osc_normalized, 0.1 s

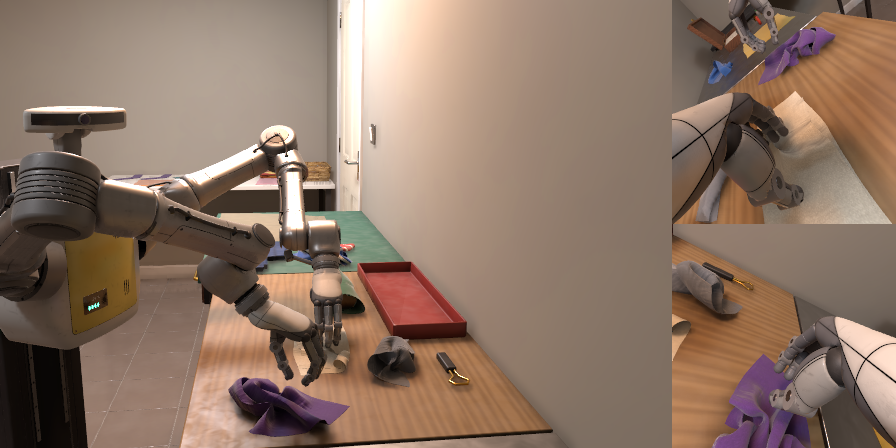R 612 -99 74, 8 8 -99, 99 8 8, 22, tips 15 31 135, 25 70 135, 7 70 135, -11 70 131. L 560 180 32, 1 -1 -100, -42 91 -1, 69, tips 12 -9 134, 24 -95 136, 7 -94 135, -12 -93 132. Base. Camera 990 -1066 571, -30 93 -21, 95 31 1

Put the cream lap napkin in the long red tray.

[0.000, 0.000, 0.000, 0.000, 0.000, 0.000, 0.57, 0.000, 0.000, 0.000, 0.000, 0.000, 0.000, 0.000, 0.000, 0.000, 0.000, 0.000, 0.000, 0.001, -0.005, 0.001, 0.000, 0.000, 0.000, -0.22, 0.000, 0.000, 0.000, 0.000, 0.000, 0.000, 0.000, 0.007, 0.000, 0.000, 0.008, 0.000, 0.000, 0.000, 0.000]
